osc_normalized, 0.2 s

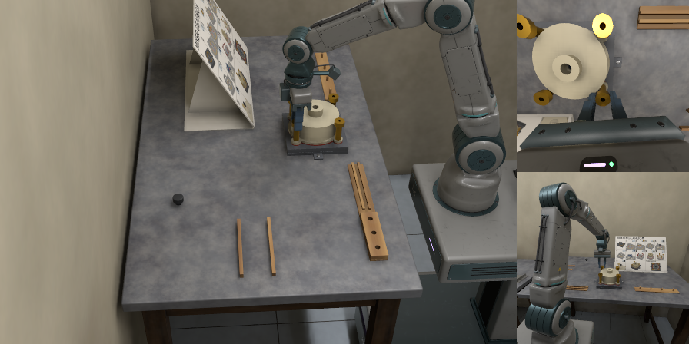R 485 -139 92, 0 0 -100, -9 100 0, 25. Base. Camera 657 1277 1161, -4 -75 -66, -100 5 0

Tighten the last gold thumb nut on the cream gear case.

[0.000, 0.000, 0.000, 0.004, 0.005, -0.042, 1.00, 0.000, 0.000, 0.000]
